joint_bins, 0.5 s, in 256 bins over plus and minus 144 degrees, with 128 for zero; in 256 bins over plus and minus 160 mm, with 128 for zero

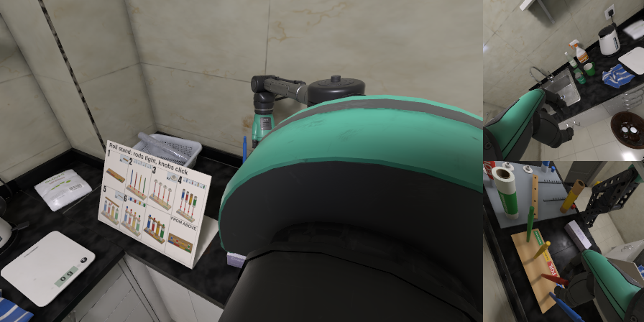R joints 39 80 -49 44 97 -94 -162, 266 -715 1029, 17 -29 -94, -49 80 -34, 9, tips 15 29 124, 15 64 126, 7 43 74, -10 40 66, -21 39 59. L joints 39 88 -20 135 72 -83 53, 386 300 1253, -1 0 -100, -99 -14 1, 30, tips 15 -24 125, 24 -69 126, 6 -69 126, -10 -41 66, -21 -39 59. Torso joints 435. Base. Head -63 38. Camera 40 -77 1507, 35 -70 -62, -89 -45 0

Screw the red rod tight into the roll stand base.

127 128 128 128 129 129 131 1 129 132 126 129 123 127 128 128 128 128 128 127 128 128 128 128 128 128 128 128 128 128 79 128 128 128 128 128 128 128 128 128 128 128 128 128 128 128 128 128 128 128 128 128
